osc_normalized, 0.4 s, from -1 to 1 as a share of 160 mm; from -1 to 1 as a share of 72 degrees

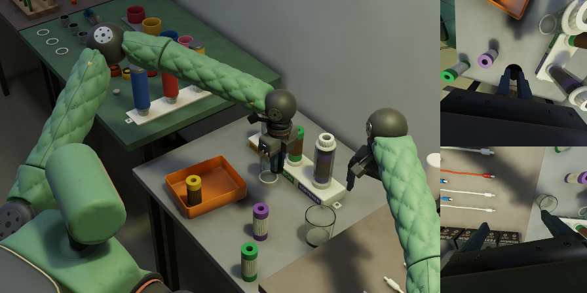R 591 -454 233, 0 0 -100, 0 100 0, 110. L 668 -142 115, 0 0 -100, 97 -23 0, 15. Camera -467 -785 1292, 61 45 -65, 58 -81 -2

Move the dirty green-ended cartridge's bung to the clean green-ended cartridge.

[0.000, 0.000, 0.000, 0.000, 0.000, 0.000, -1.00, -0.579, -0.154, -0.086, -0.002, 0.000, -0.137, 0.88]
